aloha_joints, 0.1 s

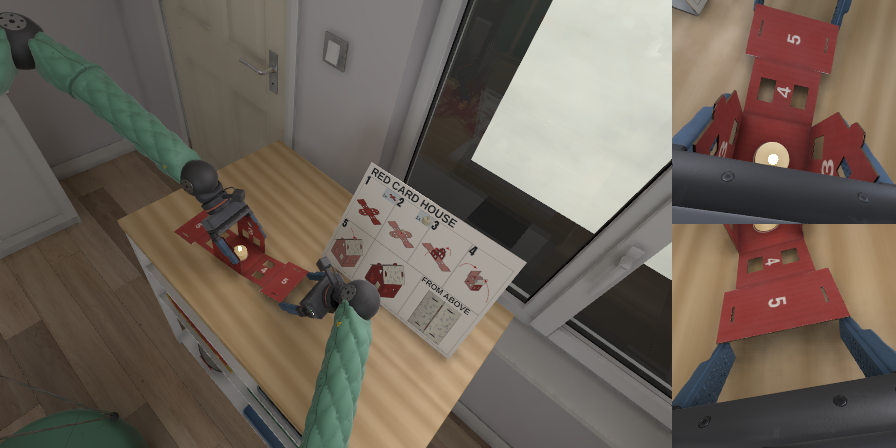R joints 50 38 -47 92 -75 84 -66, 792 -123 24, -23 73 -64, 95 30 0, 101. L joints 103 44 -118 114 -82 24 -10, 741 37 67, 21 -67 -71, -95 -30 0, 92. Torso joints 599. Camera 486 -502 864, 47 45 -76, 78 -61 12
[1.792, 0.768, -2.062, 1.992, -1.430, 0.416, -0.181, 0.84, 0.871, 0.659, -0.822, 1.605, -1.318, 1.463, -1.156, 0.92, 0.599]

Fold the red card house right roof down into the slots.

[1.792, 0.767, -2.063, 1.992, -1.431, 0.416, -0.180, 0.83, 0.892, 0.650, -0.822, 1.633, -1.315, 1.462, -1.110, 0.92, 0.599]
